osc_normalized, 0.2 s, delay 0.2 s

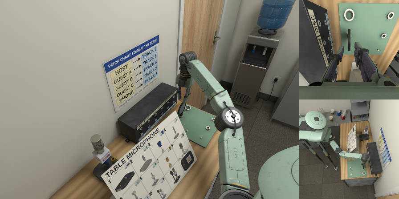R 757 -328 171, -2 8 -100, -97 -23 0, 30. Base. Camera 236 291 828, 62 -45 -64, -62 -78 -6

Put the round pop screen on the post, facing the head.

[0.000, 0.002, -0.123, 0.000, 0.000, 0.000, 0.49, 0.000, -0.002, 0.000]
